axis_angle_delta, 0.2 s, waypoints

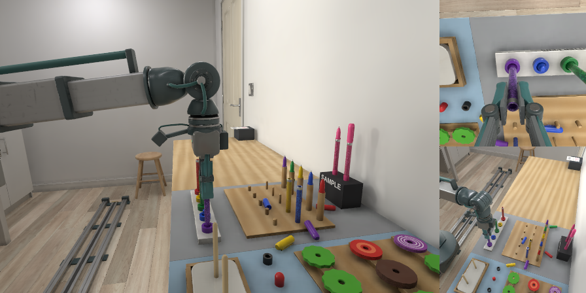R 746 -100 931, 0 0 -100, -2 100 0, 11. Base. Camera 701 -599 1141, 14 96 -22, 99 -15 -2

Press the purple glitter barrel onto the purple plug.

position: 0.0 0.0 -1.4; rotation: 0.12 0.85 -0.51 0.3; gripper: 0.0
base: 0.0 0.1 0.0
